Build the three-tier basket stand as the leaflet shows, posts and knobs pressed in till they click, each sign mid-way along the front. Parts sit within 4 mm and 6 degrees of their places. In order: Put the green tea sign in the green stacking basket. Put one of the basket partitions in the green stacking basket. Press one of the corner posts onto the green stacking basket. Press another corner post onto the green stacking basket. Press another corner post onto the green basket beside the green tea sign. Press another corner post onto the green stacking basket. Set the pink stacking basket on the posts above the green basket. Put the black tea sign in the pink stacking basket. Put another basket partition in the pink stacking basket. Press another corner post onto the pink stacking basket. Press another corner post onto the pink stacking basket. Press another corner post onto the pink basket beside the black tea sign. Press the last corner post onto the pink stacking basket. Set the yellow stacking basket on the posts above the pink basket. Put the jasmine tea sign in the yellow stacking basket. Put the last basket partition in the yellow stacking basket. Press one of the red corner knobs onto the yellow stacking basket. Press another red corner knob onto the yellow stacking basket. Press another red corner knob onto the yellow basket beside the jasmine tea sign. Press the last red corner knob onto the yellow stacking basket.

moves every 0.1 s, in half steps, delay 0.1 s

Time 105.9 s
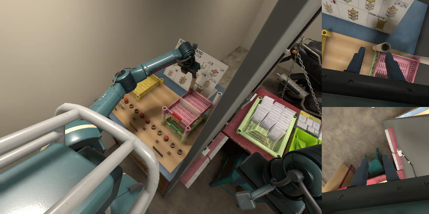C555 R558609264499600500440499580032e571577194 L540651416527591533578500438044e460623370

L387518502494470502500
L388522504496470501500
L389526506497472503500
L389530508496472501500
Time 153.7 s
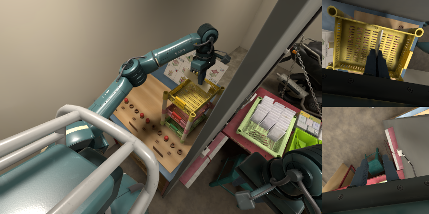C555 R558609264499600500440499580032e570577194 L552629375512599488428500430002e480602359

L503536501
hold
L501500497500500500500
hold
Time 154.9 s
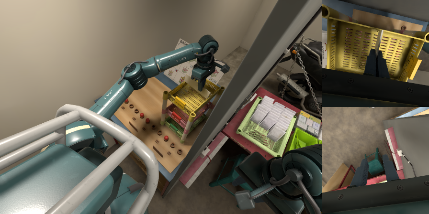C555 R557609264499600500440499580032e570577194 L552637375511599488429500430002e478606361

L503504497497500499500
L501504497494500494500
L498506501491500492500
L497508503494500494500
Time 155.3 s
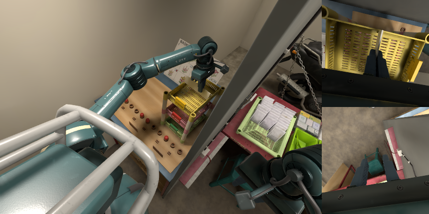C555 R558609264499600500440499580032e571577194 L553638375515598485429500430002e477608362

L498510501495500497500
L500510500
L500512500
L500512500
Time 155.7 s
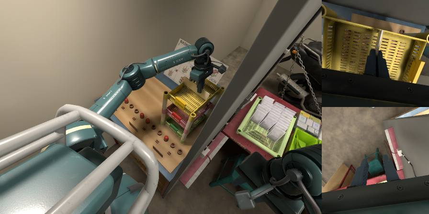C555 R558609264499600500440499580032e570577194 L552640375516597483429499430002e476610363

L500512500
L500512500
L500512500
L500512500
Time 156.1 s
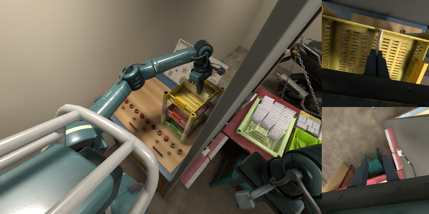C555 R558609264499600500440499580032e570577194 L552643375516597483429499430002e475611363

L500512500
L500512500
L500512500
L500512500
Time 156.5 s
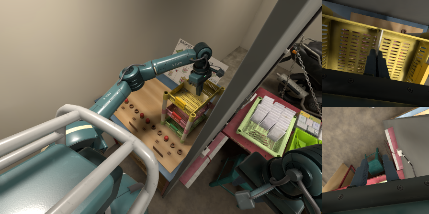C555 R558609264499600500440499580032e570577194 L552645375516597483429499430002e475612364

L500512500
L498510501
L498506501
hold
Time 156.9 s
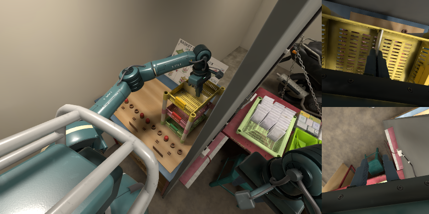C555 R557609264499600500440499580032e570577194 L552647375516597483429499430002e474613364

hold
L500502500502500499540
L500502500502500499540
L500500500500500500536
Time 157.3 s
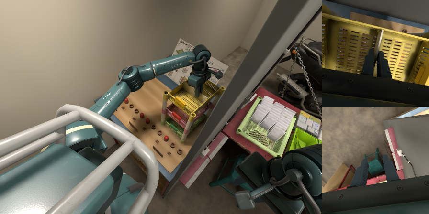C555 R558609264499600500440499580032e570577194 L552647375516597483429500430017e474614364

hold
hold
hold
hold
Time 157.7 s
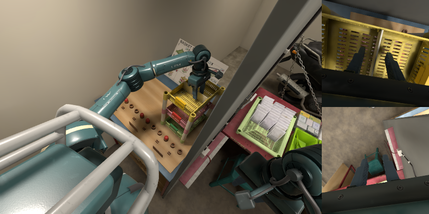C555 R558609264499600500440499580032e570577194 L552647375516597483429499430044e474614364

hold
L500486500
L500458500
L499428498500498500500
L494408496500494500500
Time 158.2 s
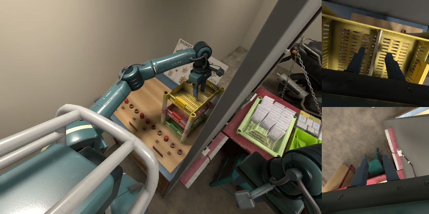C555 R558609264499600500440499580032e570577194 L552639375516597483429499429044e475609363

L486410488501486497500
L474426479500474494500
L464454474498466492500
L462482472497464490500
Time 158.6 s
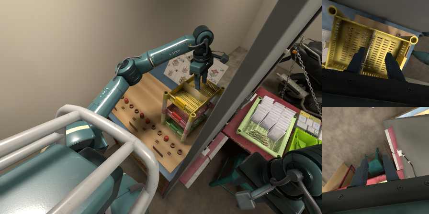C555 R558609264499600500440499580032e570577194 L548624371523596486442502419044e469604365

L463504470497464490500
L465514469497464490500
L463516470498462492500
L461520470498462492500
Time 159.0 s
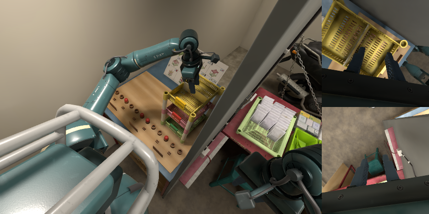C555 R558609264499600500440499580032e571577194 L540626365532594493465504406044e456608370

L463518470497464490500
L463520470497464490500
L461518470497464490500
L461518470496464493500
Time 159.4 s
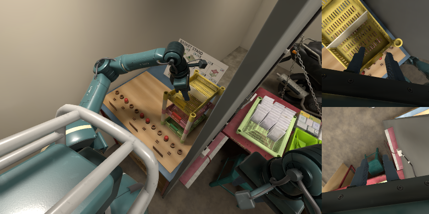C555 R558609264499600500440499580032e571577194 L533630358540592501491505400044e445612373

L462518472496462493500
L462520472498462492500
L462536472497464490500
L464560474498466492500e456512501
